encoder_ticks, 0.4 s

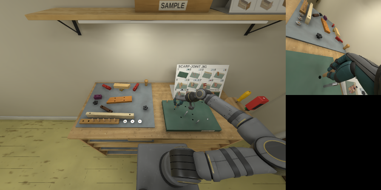R joints 95 65 86 115 -45 45 -41, 439 -98 955, 0 0 -100, 71 71 0, 1, tips 13 32 104, 20 45 105, 5 46 106. Torso joints 573. Base. Head 0 49. Camera 17 158 1542, 66 0 -75, 0 -100 0
3131,2787,3029,3359,1541,2565,1587,1,13,32,104,20,45,105,5,46,106,573,0,0,2048,2048,2601

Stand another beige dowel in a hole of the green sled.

3130,2787,3025,3360,1539,2562,1586,0,12,40,101,19,41,104,5,41,103,573,0,0,2048,2048,2601
